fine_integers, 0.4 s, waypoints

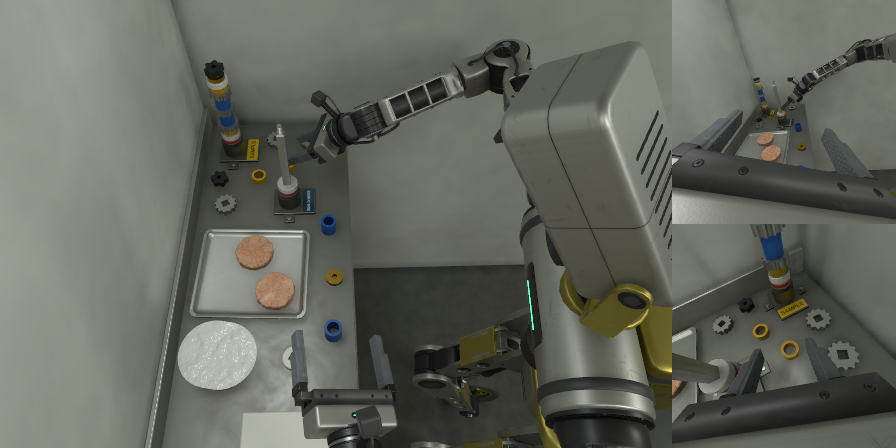R 521 -446 79, 76 -12 -64, -16 -99 0, 58. L 370 68 265, 25 -97 -7, -89 -20 -41, 110. Base. Camera 344 304 930, 6 -54 -84, -99 -11 0
52054,-44605,7854,27786,-2285,12992,5834,37016,6795,26456,12499,-14944,16384,11000,0,0,0

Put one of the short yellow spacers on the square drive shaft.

54771,-45406,1906,27661,-2352,13062,5834,37005,6796,26458,12495,-14947,16385,11000,-17,4,0
